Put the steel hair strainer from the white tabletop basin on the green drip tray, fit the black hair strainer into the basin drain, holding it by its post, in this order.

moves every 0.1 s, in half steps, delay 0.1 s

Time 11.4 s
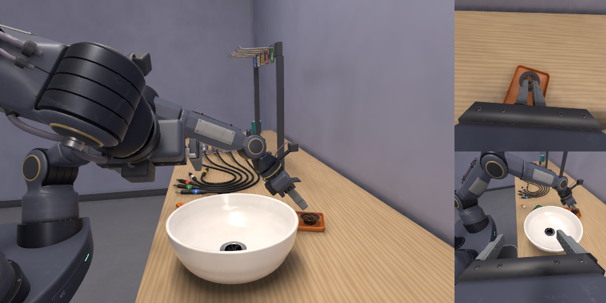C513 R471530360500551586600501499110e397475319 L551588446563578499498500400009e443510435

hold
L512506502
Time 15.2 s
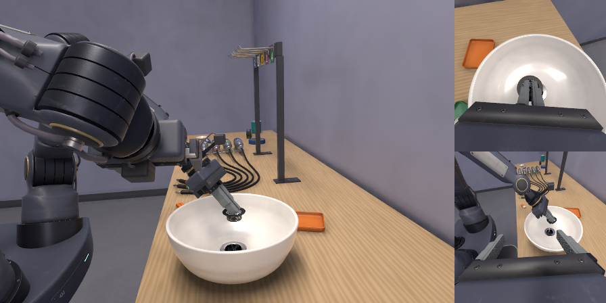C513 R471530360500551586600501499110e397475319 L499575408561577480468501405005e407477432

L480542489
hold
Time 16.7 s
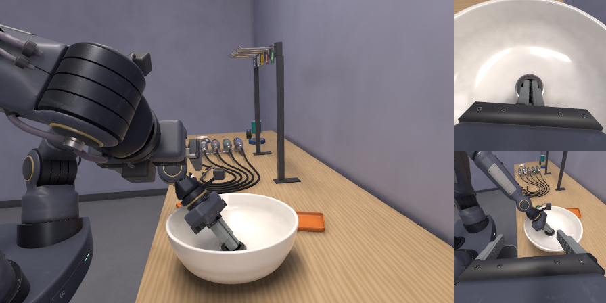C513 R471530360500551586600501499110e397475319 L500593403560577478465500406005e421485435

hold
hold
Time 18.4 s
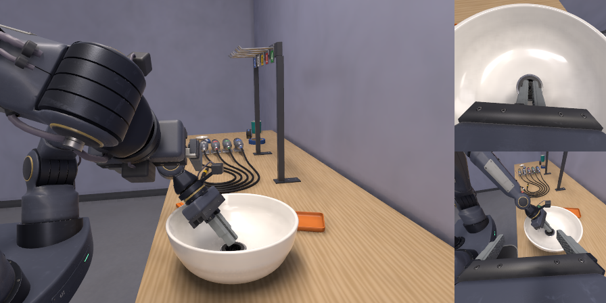C513 R471530360500551586600501499110e397475319 L498587404560577477465500406008e416482435

hold
hold
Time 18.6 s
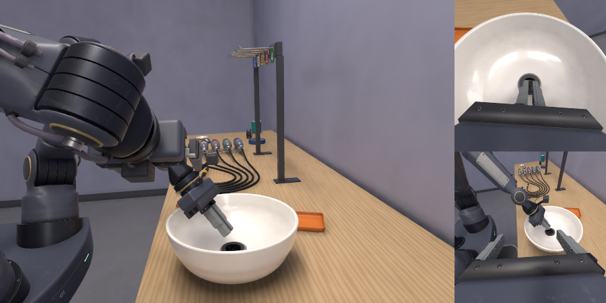C513 R471530360500551586600501499110e397475319 L496583404560577477465500406008e412479435

hold
L483464507501500502540
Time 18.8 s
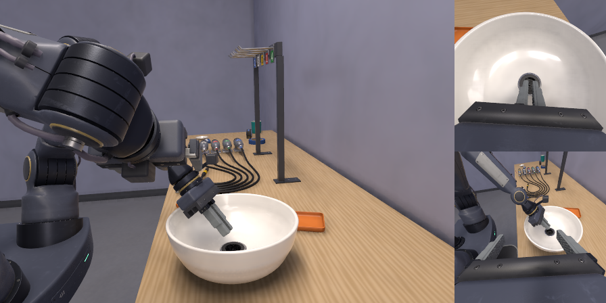C513 R471530360500551586600501499110e397475319 L496583404560577477465500406008e412479434

L468430511502500504540e427468481
L456420514502500506540e411466485
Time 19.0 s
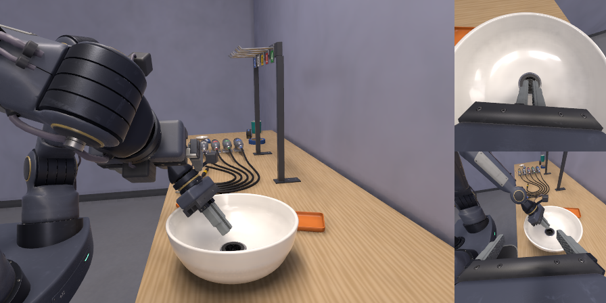C513 R471530360500551586600501499110e397475319 L495581405559578478465500406008e408478433

L448420520502498506540
L440422523502498506540
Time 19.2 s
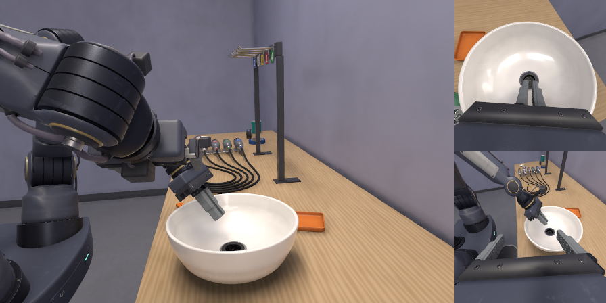C513 R471530360500551586600501499110e397475319 L490572406558579478465500406008e399474432

L438430524503500507540
L445442523502500506540e422488500
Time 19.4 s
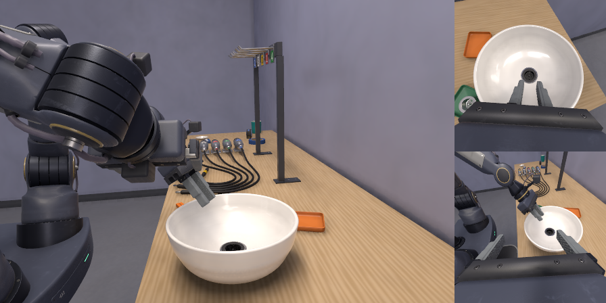C513 R471530360500551586600501499110e397475319 L484563409556580479465500406033e388471432

L454456519502498504533e434494493
L472474510e460498493
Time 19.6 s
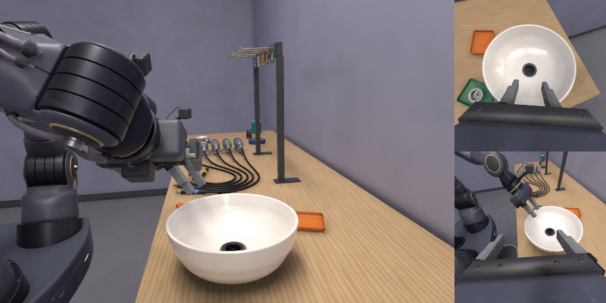C513 R471530360500551586600501499110e397475319 L478557411554581480465500406048e379469433

L489492505
hold
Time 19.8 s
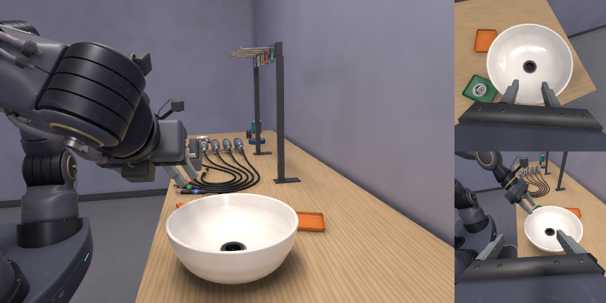C513 R471530360500551586600501499110e397475319 L474554412554582480466500406048e374469432

hold
hold
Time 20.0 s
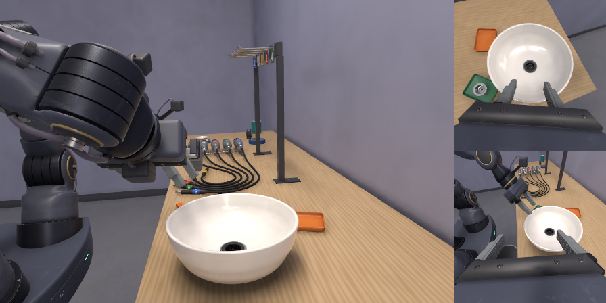C513 R471530360500551586600501499110e397475319 L474554412554582480466500406064e374469432

hold
hold
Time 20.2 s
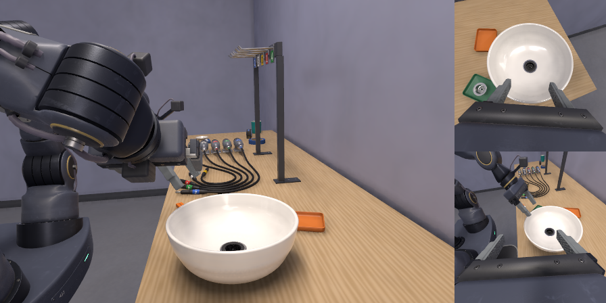C513 R471530360500551586600501499110e397475319 L474554412554582480466500406080e374469432

hold
hold
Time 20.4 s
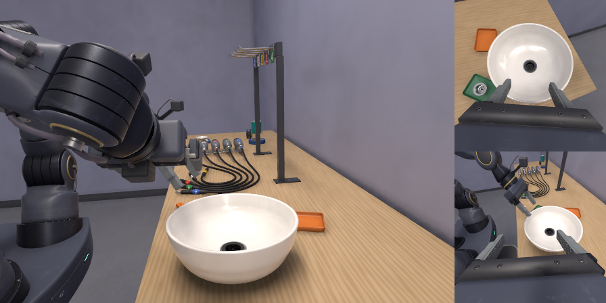C513 R471530360500551586600501499110e397475319 L474554412554582480466500406080e374469432

hold
hold
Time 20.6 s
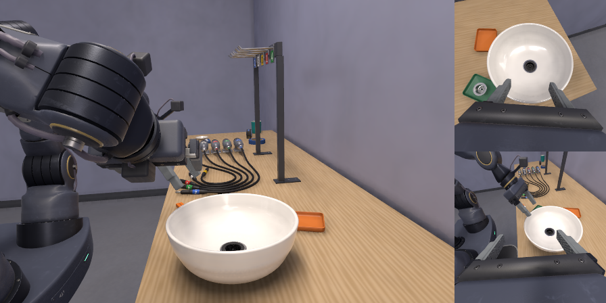C513 R471530360500551586600501499110e397475319 L474554412554582480466500406080e374469432

hold
hold
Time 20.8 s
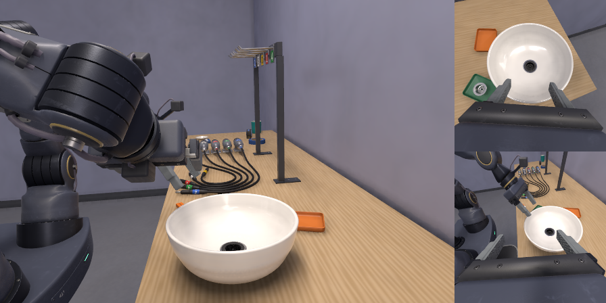C513 R471530360500551586600501499110e397475319 L474554412554582480466500406080e374469432

done
